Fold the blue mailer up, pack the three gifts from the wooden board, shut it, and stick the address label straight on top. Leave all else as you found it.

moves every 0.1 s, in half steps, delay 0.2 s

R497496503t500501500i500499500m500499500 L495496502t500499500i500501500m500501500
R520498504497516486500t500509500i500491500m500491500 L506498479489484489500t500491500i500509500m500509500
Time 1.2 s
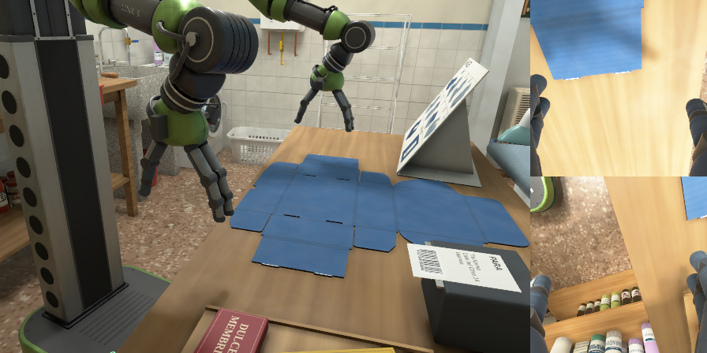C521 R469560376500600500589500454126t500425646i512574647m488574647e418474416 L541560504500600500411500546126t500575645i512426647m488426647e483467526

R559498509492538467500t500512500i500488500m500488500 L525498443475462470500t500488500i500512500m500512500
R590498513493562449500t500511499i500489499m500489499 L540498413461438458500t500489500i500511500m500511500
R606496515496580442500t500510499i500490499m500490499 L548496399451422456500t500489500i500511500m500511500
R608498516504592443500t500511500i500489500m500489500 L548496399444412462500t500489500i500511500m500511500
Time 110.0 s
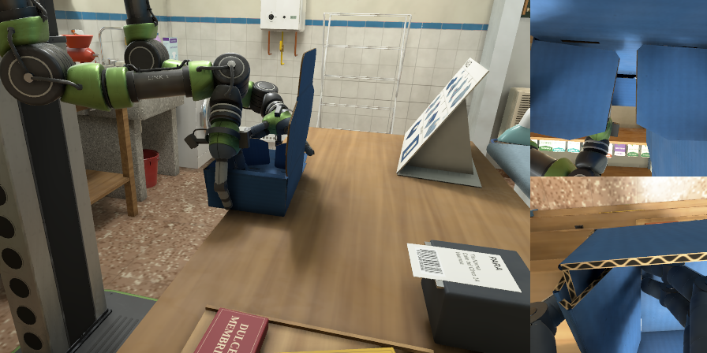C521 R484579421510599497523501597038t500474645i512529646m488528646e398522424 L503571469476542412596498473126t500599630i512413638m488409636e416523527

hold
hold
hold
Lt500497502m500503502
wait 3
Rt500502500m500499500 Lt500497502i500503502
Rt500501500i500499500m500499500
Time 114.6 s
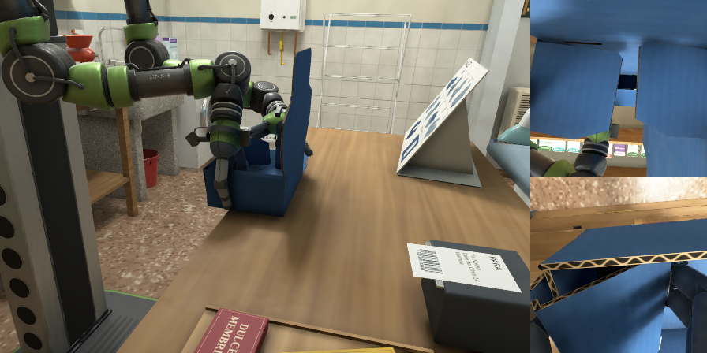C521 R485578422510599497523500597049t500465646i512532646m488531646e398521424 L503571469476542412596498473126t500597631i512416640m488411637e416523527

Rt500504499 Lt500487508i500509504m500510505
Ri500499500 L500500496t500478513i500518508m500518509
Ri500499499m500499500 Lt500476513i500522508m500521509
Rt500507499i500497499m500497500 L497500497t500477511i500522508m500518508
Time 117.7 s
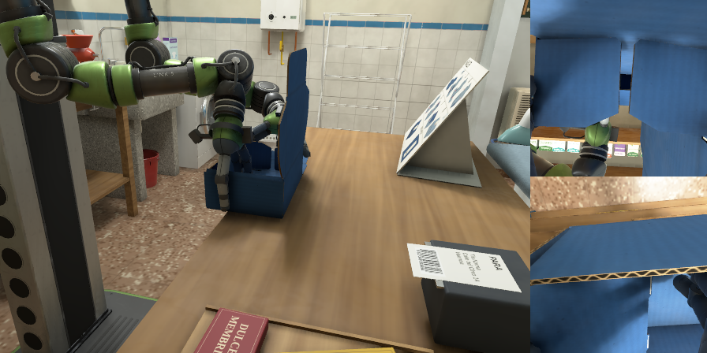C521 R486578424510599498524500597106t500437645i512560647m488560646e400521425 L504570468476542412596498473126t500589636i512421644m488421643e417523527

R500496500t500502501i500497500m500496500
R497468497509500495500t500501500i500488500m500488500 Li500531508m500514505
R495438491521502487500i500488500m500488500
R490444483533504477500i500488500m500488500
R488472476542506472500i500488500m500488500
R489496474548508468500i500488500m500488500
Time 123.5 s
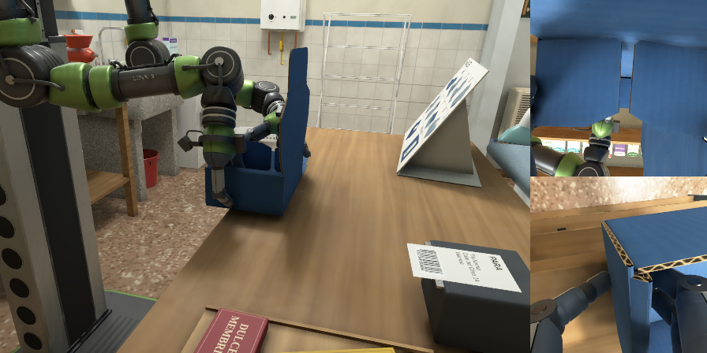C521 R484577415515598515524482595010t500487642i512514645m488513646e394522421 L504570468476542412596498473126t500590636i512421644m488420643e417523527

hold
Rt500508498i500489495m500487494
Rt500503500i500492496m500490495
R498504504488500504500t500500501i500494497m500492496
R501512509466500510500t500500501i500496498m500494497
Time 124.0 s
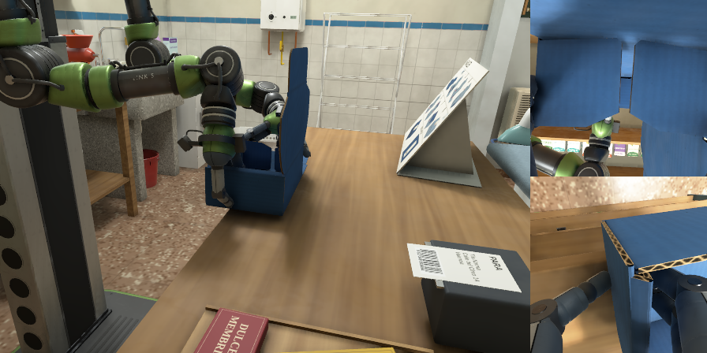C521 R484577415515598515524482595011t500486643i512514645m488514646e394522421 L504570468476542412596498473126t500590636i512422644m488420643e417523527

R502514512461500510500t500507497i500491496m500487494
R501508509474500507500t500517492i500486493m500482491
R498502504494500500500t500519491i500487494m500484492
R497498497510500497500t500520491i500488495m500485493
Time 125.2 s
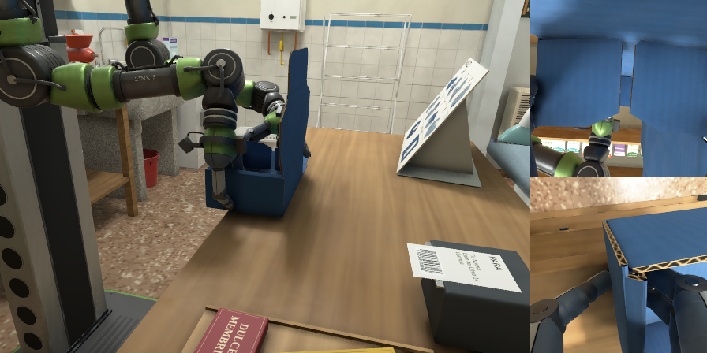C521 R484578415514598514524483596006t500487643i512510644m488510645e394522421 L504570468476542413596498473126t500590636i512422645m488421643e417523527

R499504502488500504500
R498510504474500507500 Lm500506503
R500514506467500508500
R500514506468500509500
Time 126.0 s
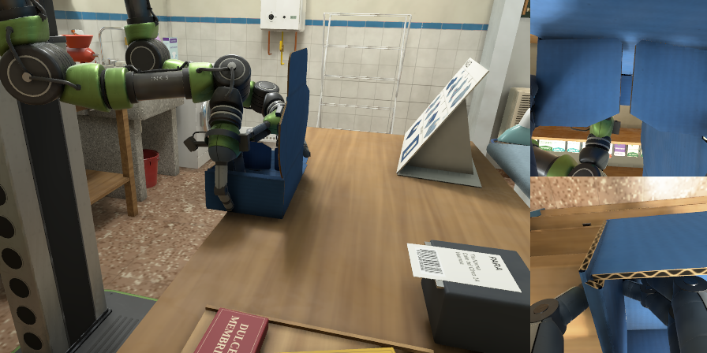C521 R484579416509599494524504597005t500486644i512508643m488508644e398521423 L504570468476542413596498473126t500590636i512422645m488420643e417523527

Rt500517492i500489495m500485492
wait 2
Rt500509497i500494498m500492497 Li500540508m500505502
Rt500500501i500499500m500500501
Rt500498500i500501500m500501500
Rt500498500i500502500m500502500
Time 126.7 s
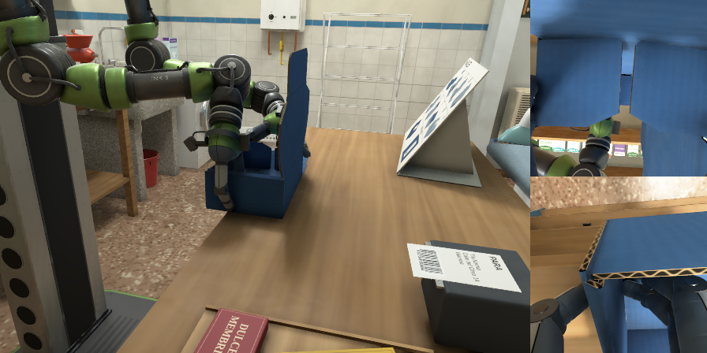C521 R484579416510599494524504597005t500486644i512509644m488508644e398522423 L504570468476542413596498473126t500590636i512422645m488420643e417523527

Rt500497499i500503499m500503499
Ri500503500m500503500
Rt500498500
Rt500500499i500502500m500502500
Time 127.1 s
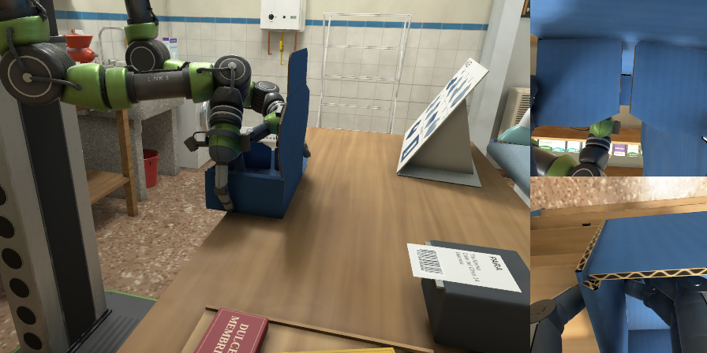C521 R485579416510599494524503597012t500483644i512512644m488512645e398522423 L504570468476542412596498473126t500590636i512422645m488420643e417523527

R499488497503500499500t500501500
R502466496508500497500
R506444496513502495500m500499500
R507434494516502493500i500499500
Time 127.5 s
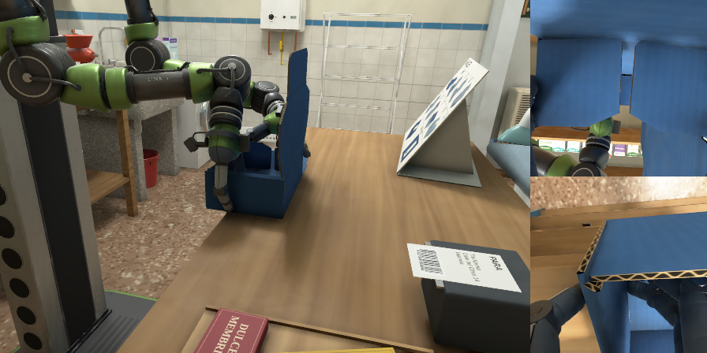C521 R484579416510599494524503597016t500482644i512515644m488515645e398522423 L504570468476542412596498473126t500590636i512422645m488420643e417523527

R513422495521502491500
R519406497533500488500
R524408505542500482500m500501500
R527434519545502480500t500499501i500502501m500503501
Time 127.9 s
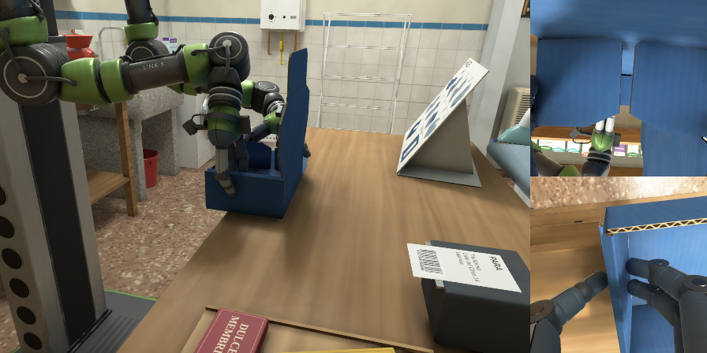C521 R486568415513599503525493597015t500482644i512515644m488514645e397522422 L504570468476542412596498473126t500590636i512422645m488420643e417523527

R522474524537502483500t500498501i500503502m500504501
R514510519523502490500t500497501i500504502m500505501
R505536509i500504502
R499554502503500499500m500503501
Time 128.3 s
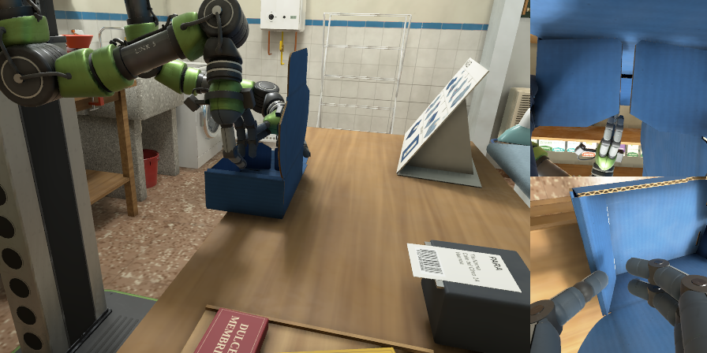C521 R491556418524593527524467591018t500481645i512516645m488516646e398521420 L504570468476542412596498473126t500590636i512422645m488420643e417523527

R498550499t500498500i500502500
Rt500493502
R494528498t500486505i500501500
Rt500482507
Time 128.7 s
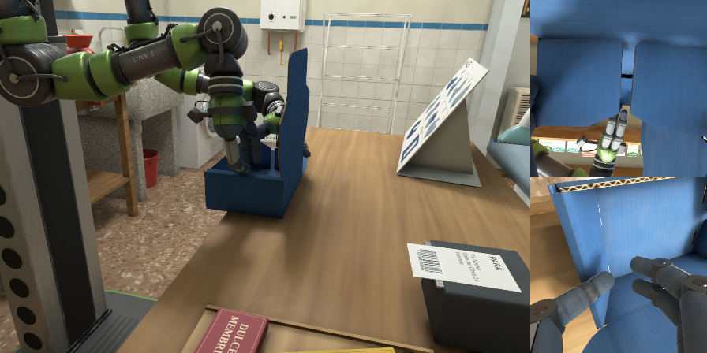C521 R492562419527591531523463590014t500489641i512520647m488520647e397522420 L504570468476542412596498473126t500590636i512422645m488420643e417523527

Rt500480507
Rt500477508
Rt500474508 Lt500487506i500519506m500503501
Rt500472508 Lt500501500i500500501m500500501
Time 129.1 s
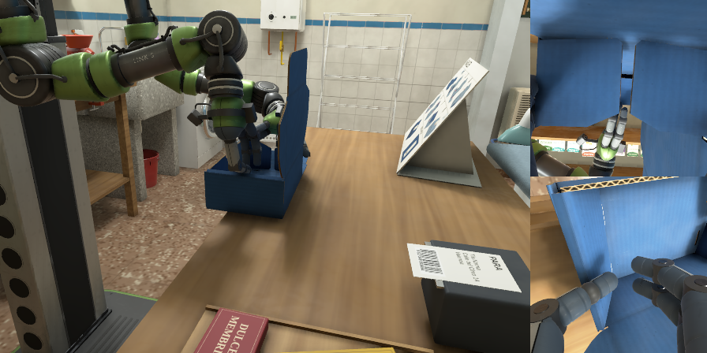C521 R492562419527592530523464590013t500490641i512520646m488520647e397522420 L503570468476542412596498473126t500590636i512422645m488420643e418523527

Rt500471507 L502500496t500501499i500499499m500498499
Rt500470506 L505500493t500501499i500499499
Rt500470505 L507500492
Rt500476503
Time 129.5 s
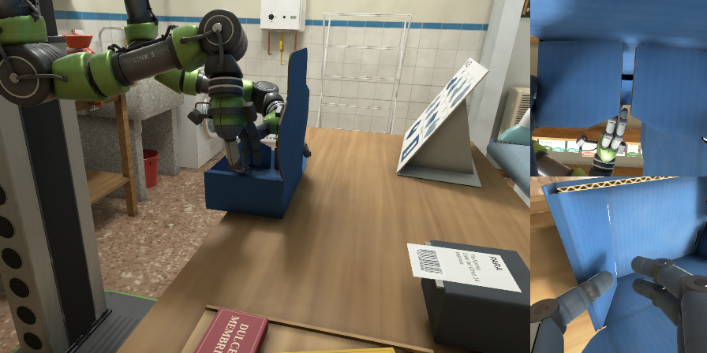C521 R492562420527592529523464591018t500486644i512520646m488520647e397522420 L503571468476542412596498473126t500592635i512420644m488419643e417523527

L504500495t500498502
Rt500480502 Lt500496503i500502501
Lt500495504m500501500
Rt500482502
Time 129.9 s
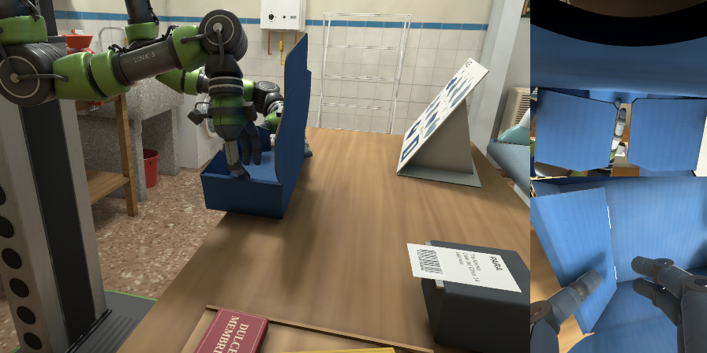C521 R492562420527592529523465591028t500475647i512520646m488520647e397522420 L504570468476542413596498473126t500592634i512418643m488418641e418523527

R494518493t500483502 Lt500496503i500503502
R494504493t500484502 Lm500502501
R496490494t500485501 Lt500496503i500504502
R496482494506498500500t500488501 Lt500496502i500504502
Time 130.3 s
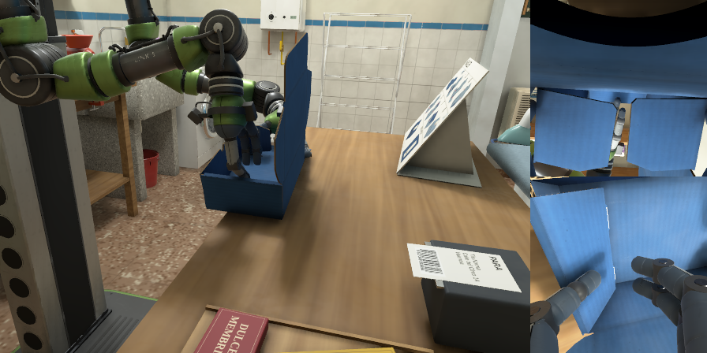C521 R492562420526592529523465591029t500474647i512520646m488520647e397522420 L504570468476542413596498473126t500589637i512418643m488417641e418523527

R497478497t500494500 Lt500499500i500499499m500497498
R496476498t500501500 Lt500501499i500492495m500496498
R496478500t500505499 Lt500503498i500492494m500496497
R497480501t500508499 Lm500497499
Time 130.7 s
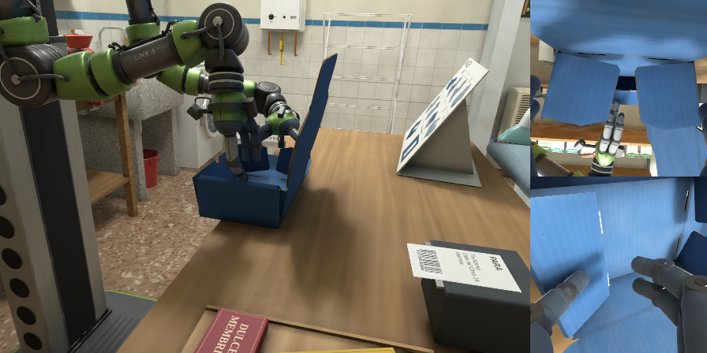C521 R492559419526592531523463590041t500462648i512520646m488520647e398522420 L505571467476542413596498473126t500585639i512421644m488418641e418523526

R498486499t500512498 Lt500508494i500491493m500492494
Rt500511498 Lt500516489i500483489m500483489
R498498499
hold
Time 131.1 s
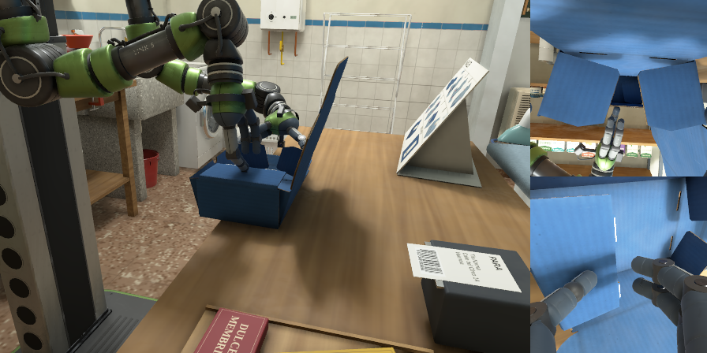C521 R492556419526591531522463590031t500473646i512520646m488520647e398522420 L505571467476542412596498473126t500591635i512411637m488411637e418523527

hold
Lt500501499
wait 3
R492500493493506497500
R489500485487510495500
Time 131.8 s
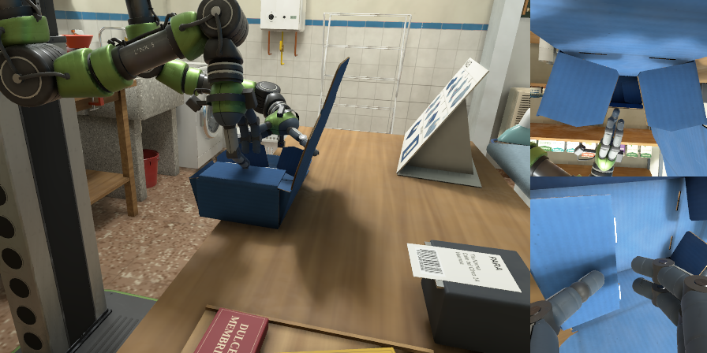C521 R492556419526591532522463590026t500478645i512520646m488520647e398521420 L505571467476542412596498473126t500603627i512398629m488400630e418523527

R488500487489510495500
hold
hold
hold
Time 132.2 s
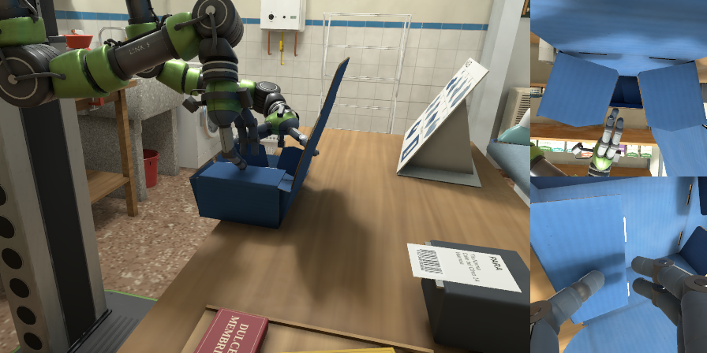C521 R491556417529592525526467591026t500478645i512520646m488520647e396522420 L505571467476542412596498473126t500603627i512398629m488400630e418523527

hold
R498498499
R491496490501500498500t500492500i500509500m500509500
R483492472504500495500t500488500i500513500m500513500
R475490455505500493500i500511500
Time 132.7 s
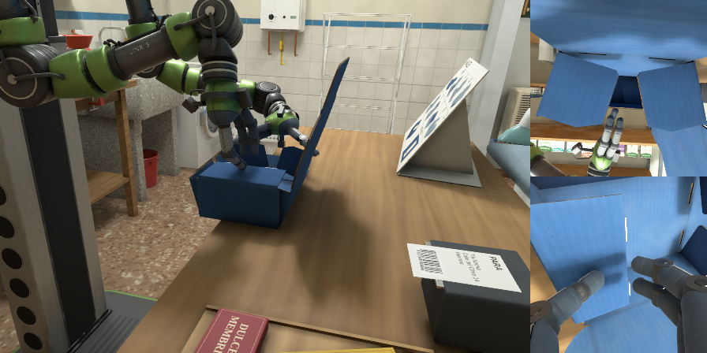C521 R491556417529592525526467591026t500478645i512520646m488520647e396522420 L505571467476542412596498473126t500603627i512398629m488400630e418523527

R472486447506502491500
R471500449515502489500
R472522458533504483500
R475542470548504478500
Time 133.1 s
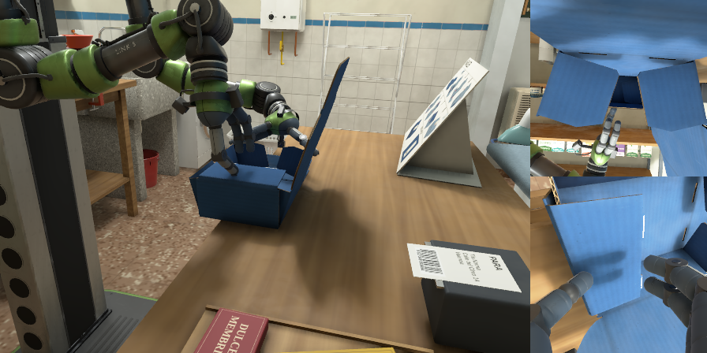C521 R487554410532591527525464590049t500466645i512532647m488532647e392522419 L505571467476542412596498473126t500603627i512398629m488400630e418523527

R479552483558506474500
R484552496546508478500
R489548511521508487500
R492540519493506495500
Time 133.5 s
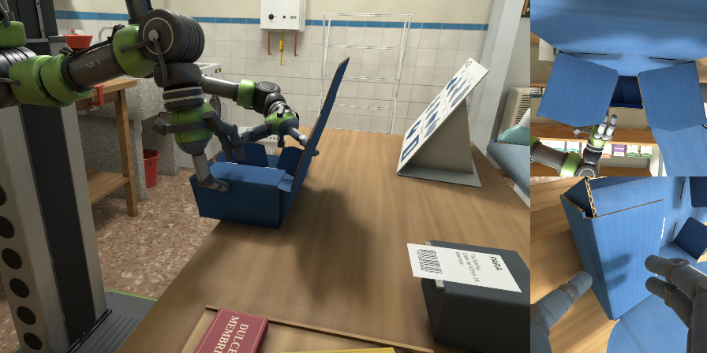C521 R484560405543577548522440577050t500466645i512533647m488533647e383523420 L505571467476542412596498473126t500603627i512398629m488400630e418523527

R492534520478504500500
R493530517470502505500
R497530514461500512500i500495500
R501532513456498519500i500491500m500498500
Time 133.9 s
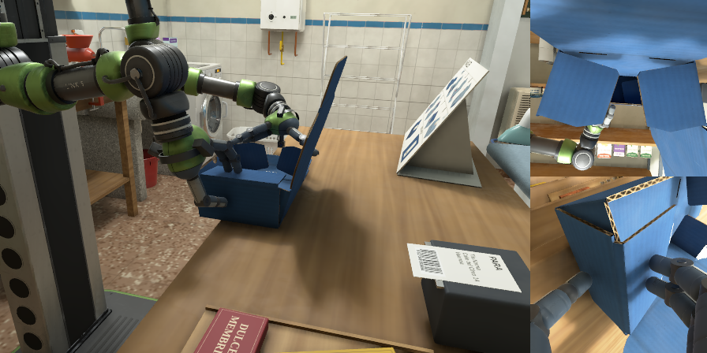C521 R483567407549572549521435573053t500466645i512538647m488533647e378523421 L505571467476542412596498473126t500603627i512398629m488400630e418523527

R501534513454496522500i500487500
R502538512454494529500i500482500m500492500
R502544512453492535500i500477500m500489500
R501546509460494535500i500472500m500486500
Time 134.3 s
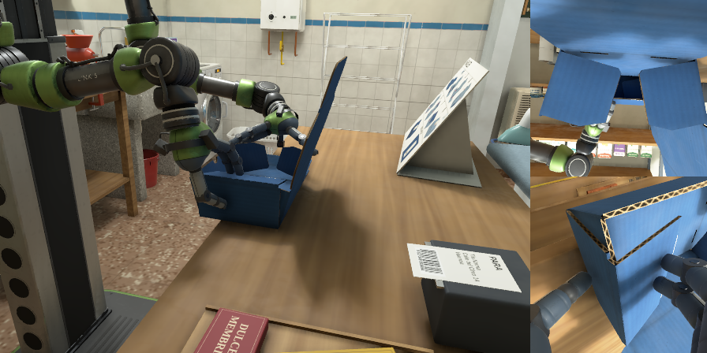C521 R483569408544583533524453585062t500466645i512548646m488541646e379523421 L504570467476542412596498473126t500603627i512398629m488400630e418522526

R496548505469496528500i500468500m500482500
R493550501477500519500i500465499m500481500
Ri500463498m500480500
R492554499i500461497m500479500
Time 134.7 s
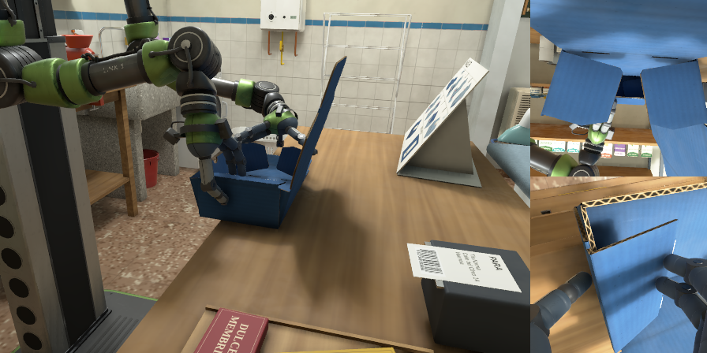C521 R484568410531592522525470592063t500466645i512549645m488542646e386523420 L504570468476542412596497473126t500603627i512398629m488400630e418522526

Rt500506499i500486501m500491500
R493542497485500509500i500493501m500495500
R496518498495500502500i500494501m500496500
R499502502498498499500m500494501
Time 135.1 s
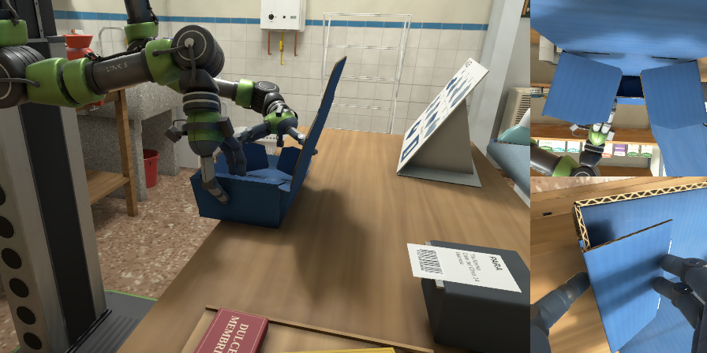C521 R484568410531593522525470592061t500465645i512546646m488540646e387523420 L504570468476542412596497473126t500603627i512398629m488400630e418523527

R498500504i500492501
hold
hold
Rm500495500
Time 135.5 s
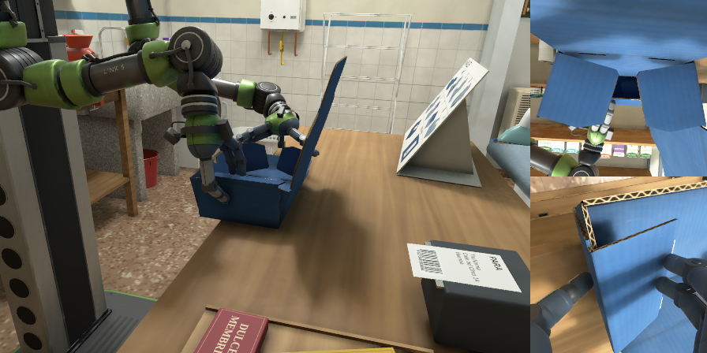C521 R484568410531592525524467591060t500468645i512549646m488542646e385523420 L505571467476542413596498473126t500603627i512398629m488400630e418523526

hold
L499510487505504498500
L501524466512510496500
R497502501497500501500 L501532451515512495500
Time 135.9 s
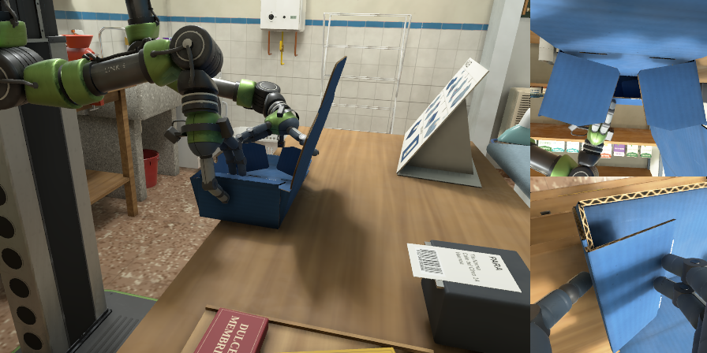C521 R484568410531592523524469592060t500467645i512548646m488541646e386523420 L505570467476542412596498473126t500603627i512398629m488400630e418523527

L495526448510510497500
L491514458
L489504468
L493500480
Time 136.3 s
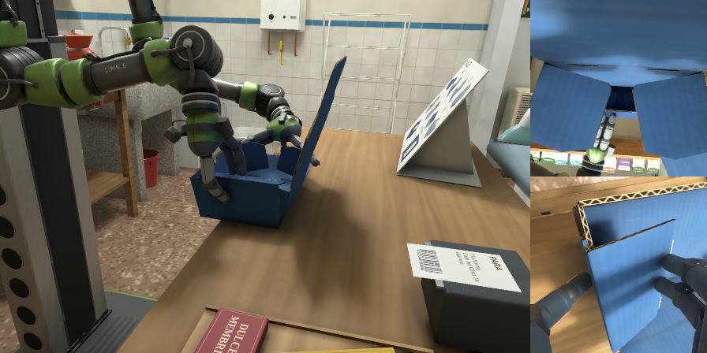C521 R484568410531592523524469592060t500467645i512548646m488541646e386523420 L505575460472548417594498467126t500603627i512398629m488400630e422522525

L494500489
hold
Lt500498502m500498499
Lt500497502m500498498
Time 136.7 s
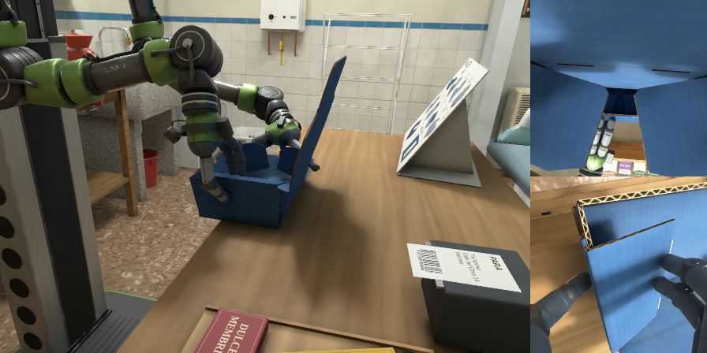C521 R484568410531592522525469592060t500466645i512547646m488540646e385523420 L504576456472549417594498467126t500605625i512398629m488399630e422522525

hold
Lt500497503
R499500502 L493500495t500499501m500499499
R499498502 L494500493
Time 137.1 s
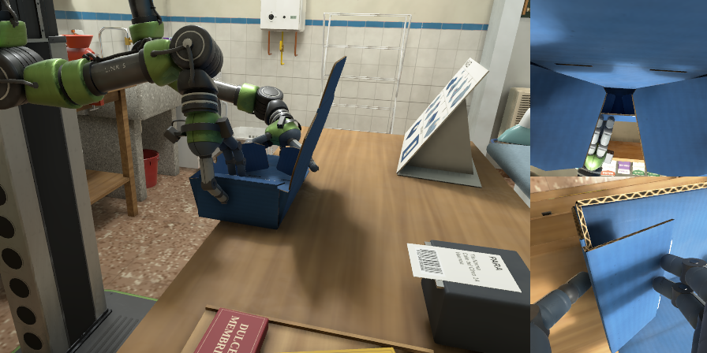C521 R484568410531592522525470592060t500466645i512546646m488540646e385523420 L504576456472549417595498467126t500602627i512398629m488399629e422522525

L493498491m500498499
L494498489
Lm500499499
hold
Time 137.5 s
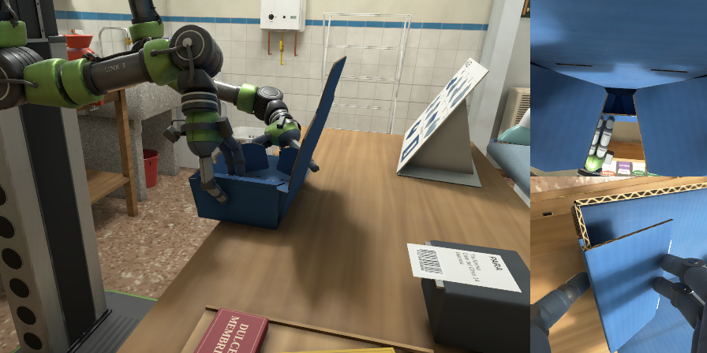C521 R484568410531593522525470592060t500465645i512546646m488539646e385523420 L504576455472549417595498467126t500604626i512398629m488397628e422522524

Lt500497502
Lt500499501i500505504m500501501
hold
Li500505503
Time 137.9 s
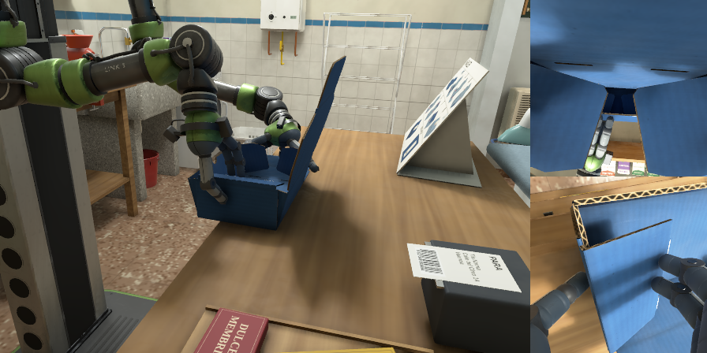C521 R483568410531593522525470592060t500464645i512545646m488538646e385523420 L504576455473548417595498468126t500603627i512398629m488397628e422522524

Lt500499501i500504502
Li500503501
Li500504502
Li500504503
Li500505503
hold
Lt500495504i500500499m500503503
Lt500494505i500500499m500504503
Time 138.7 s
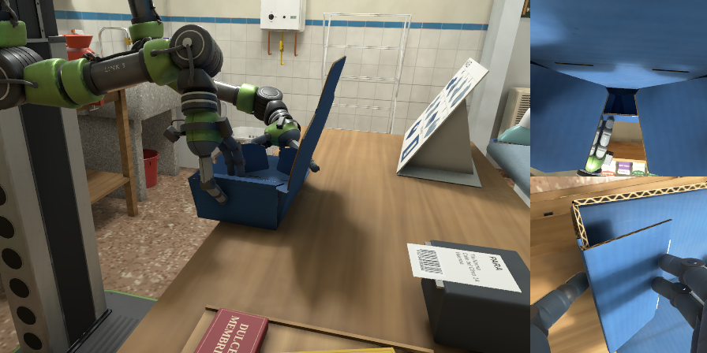C521 R483568410531593522525470592060t500464645i512545646m488538646e385523420 L503576455472549417595498467126t500604626i512408635m488397628e422522524

Li500501500
Lt500496503i500502502m500504503
Lt500497503
Li500503502
hold
Li500502501m500502502
hold
R500498500507500499500
R498492495519504497500
R496488488532506491500
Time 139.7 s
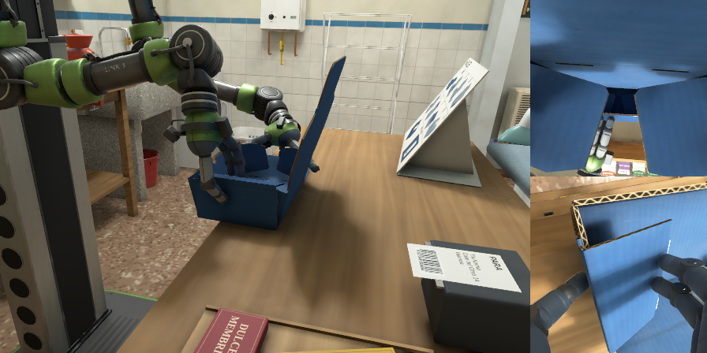C521 R483568410531593522525470592060t500464645i512545646m488538646e385523420 L503576455472548417594498467126t500604626i512409635m488398629e422522524

R494482483543506485500t500508499i500499500
R495482485541504484500
R495486491t500507499i500497500m500497500 Lt500495505i500502502
R499492497i500496500 Lt500495504
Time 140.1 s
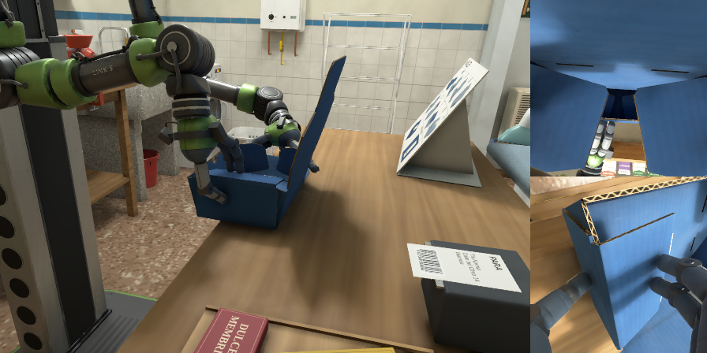C521 R483566408536585538526451584056t500467645i512543646m488537646e384523420 L503576455472549417594498467126t500604626i512409635m488398629e422522524

Rm500497500 Li500503502
Lm500503502
hold
hold
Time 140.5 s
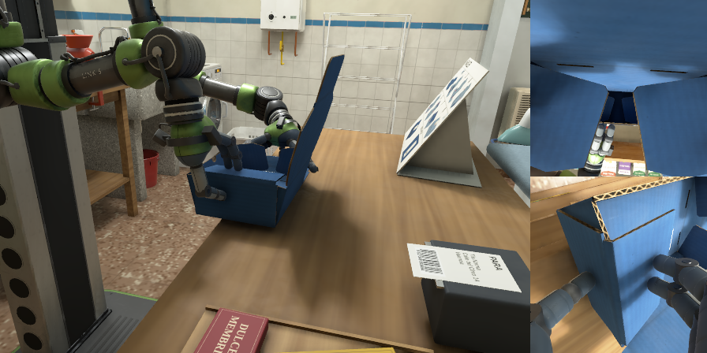C521 R483565407539581544525445580051t500469645i512540646m488534646e383523420 L503576454472549417594498467126t500603627i512409636m488398629e422522524

R501502503 Lt500497502i500502501m500501501
R500506504 Lt500499501i500501500
R500506504 Lt500501499i500499499m500499499
Rt500505500 L495500496i500498499
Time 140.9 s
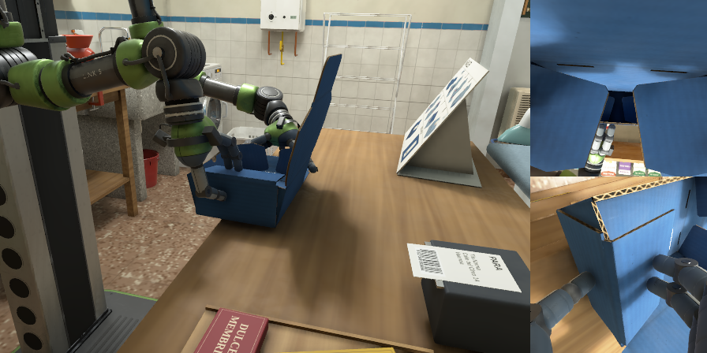C521 R483565407539581544525445580051t500469645i512540646m488534646e383523420 L503576454472549417594498467126t500601628i512410636m488399629e422522524

Li500497498
Li500505503
Li500504503
Li500505503
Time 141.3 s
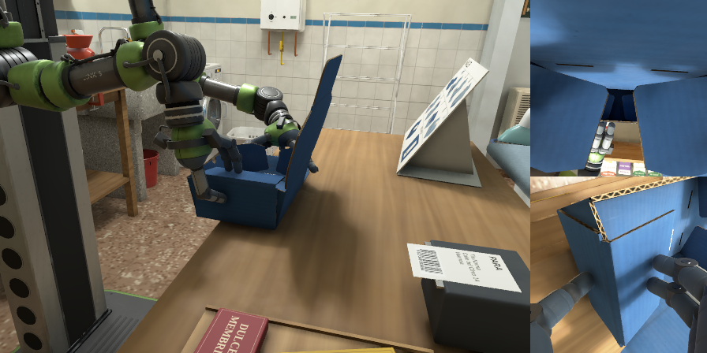C521 R483566407539581544525445580051t500469645i512539646m488534646e383523420 L503576454472549417594498467126t500602627i512409636m488399629e422522524

Lt500496504i500503502m500503503
Lt500495504
Lm500504503
Rt500505499
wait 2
R501496498513500495500
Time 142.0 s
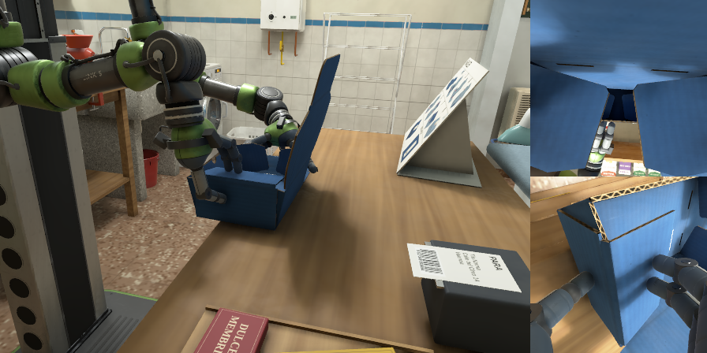C521 R483566407539581544525445580051t500469645i512539646m488534646e383523420 L503576454472549417594498467126t500601628i512410636m488399630e422522524

R500494496521500491500 Lt500497502i500502501m500502502
R498494495520500493500 Lt500499501i500501501m500501501
Rt500497500i500494500 Lt500501499i500499499m500499499
Rt500496501 Lt500502498i500499499m500499499
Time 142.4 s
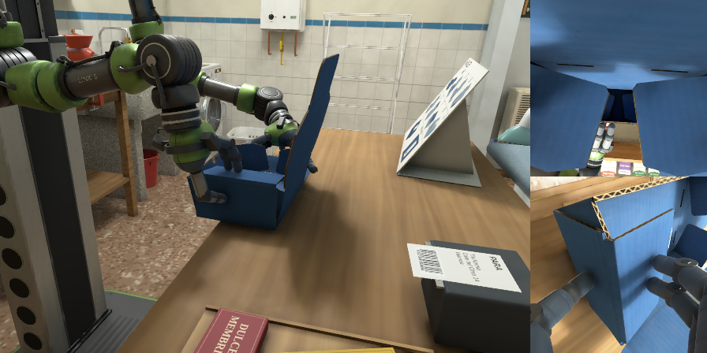C521 R483565406541576550523438575051t500469645i512539646m488534646e383523420 L503576454472549417594498467126t500601628i512410636m488399630e422522524

Rt500496501 Li500499499
Lt500500501i500505504m500501500
Lm500501500
Rt500501500 Lt500499500i500503502
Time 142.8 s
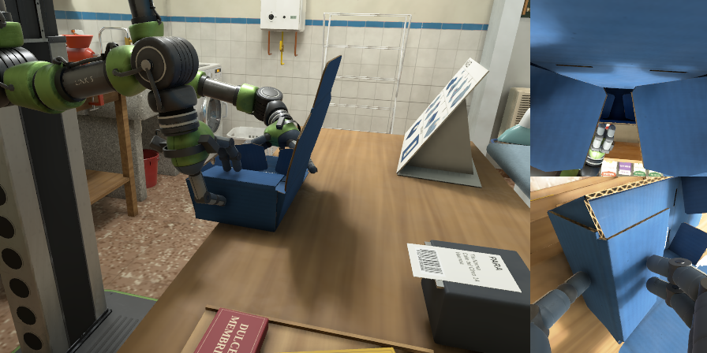C521 R482565406542574552523436573053t500464646i512534646m488534646e383523420 L503576454472549417594498467126t500602628i512408635m488399629e422522524

Rt500502499 Lt500494505i500503501m500501501
Rt500503499 Li500502500
Lt500493506i500503502m500502502
Rt500504500 Lt500494505
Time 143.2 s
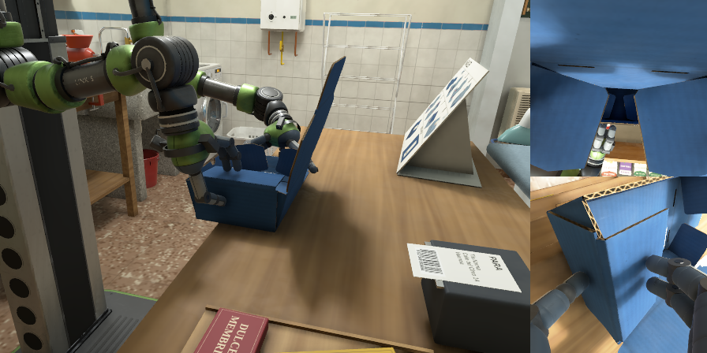C521 R483565406542574552523436573054t500463646i512534646m488534646e383523420 L503576454472549417594498466126t500603627i512411637m488401631e422522524

Rt500504500
Rt500505500
hold
Rt500505500 Lt500497502
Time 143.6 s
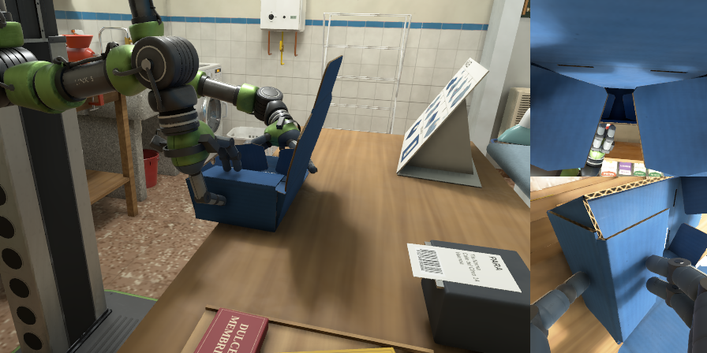C521 R482565406542575552523436573053t500464645i512534646m488534646e383523420 L503576454472549417594498467126t500601628i512410637m488400631e422522524

Lt500499501i500501501m500501501
Rt500505500 Lt500501500i500499499m500499499
Li500498498m500498499
Li500497497m500499499
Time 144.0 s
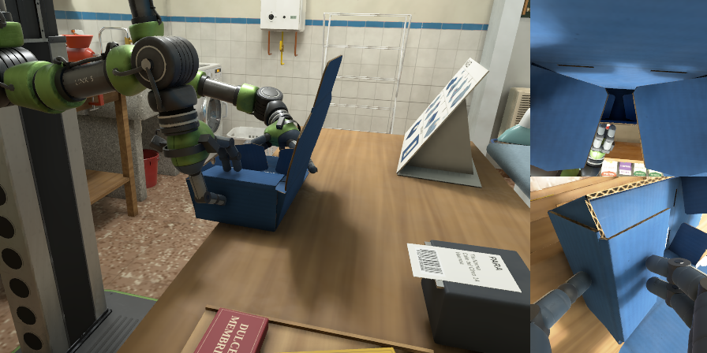C521 R482565406542575552523436573052t500465646i512534646m488534646e383523420 L503576454472549417594498467126t500602627i512410637m488400630e422522524

Lt500497502
hold
Rt500504499 Lt500496502
Lt500496503
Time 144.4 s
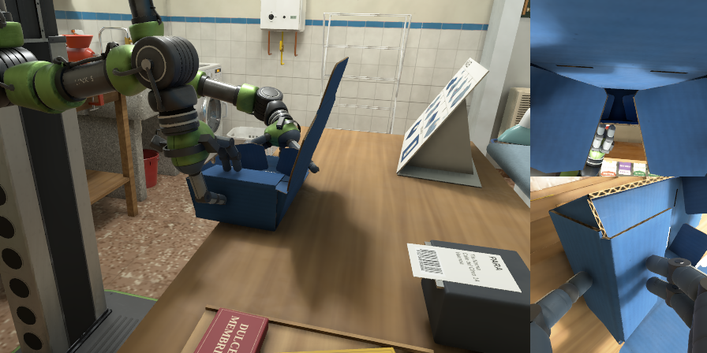C521 R482565406542575552523436573051t500466646i512534646m488534646e383523420 L503576454472549417594498467126t500604626i512407634m488399629e422522524

hold
Ri500499501
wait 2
Ri500498500 Lt500500501
Lt500500501
